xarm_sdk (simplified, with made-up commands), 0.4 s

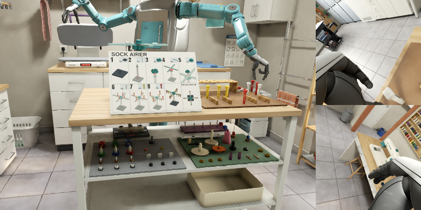R 389 -551 1311, 0 0 -100, 100 0 0, 96, tips 15 -12 123, 21 106 124, 4 106 125. L 98 784 1000, 0 -1 -100, 40 -92 1, 18, tips 15 -24 125, 16 -70 125, 6 -44 74. Base. Camera 1560 1115 1208, -78 -56 -27, -59 81 2
right.set_servo_cartesian([389.0, -551.5, 1311.4, 180.0, 0.0, 90.0])
right.set_gripper_position(850)
right.move_thumb(15.0, -12.0, 123.1)
right.move_index(21.2, 105.6, 124.2)
right.move_middle(4.0, 106.3, 125.3)
left.set_servo_cartesian([97.8, 783.8, 1000.2, 179.6, 0.1, 23.6])
left.set_gripper_position(158)
left.move_thumb(15.5, -23.9, 124.8)
left.move_index(15.6, -69.5, 125.4)
left.move_middle(6.5, -44.0, 74.1)
base.move(0.0, 0.0, 0.0)

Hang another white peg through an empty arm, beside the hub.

left.set_servo_cartesian([110.7, 793.4, 975.9, 180.0, -0.1, 27.6])
left.set_gripper_position(154)
left.move_thumb(15.6, -23.8, 124.9)
left.move_index(15.5, -69.5, 125.4)
left.move_middle(6.4, -44.0, 74.2)
